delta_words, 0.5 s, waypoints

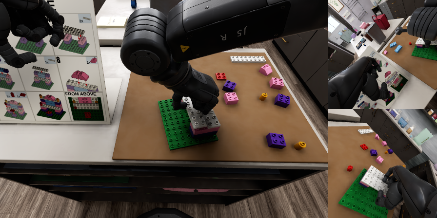R 71 323 249, -2 100 0, 98 2 20, 16, tips 17 25 107, 18 67 108, 6 45 63, -10 42 56, -22 42 51. L -210 165 247, 0 100 1, -37 1 -93, 21, tips 16 -22 107, 17 -72 108, 7 -44 74, -10 -41 66, -21 -39 59. Base. Head 2 42. Camera 387, 0 80 60, 100 0 0

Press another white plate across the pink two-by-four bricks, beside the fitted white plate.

R right 4 down 5 near 1 tipaway 2 tipleft 1 close 15t501511495i501489495m500500500r500500500l500500500 L right 0 open 1t501500500i500500500m500500500r500500500l500500500 B500500500 E500500
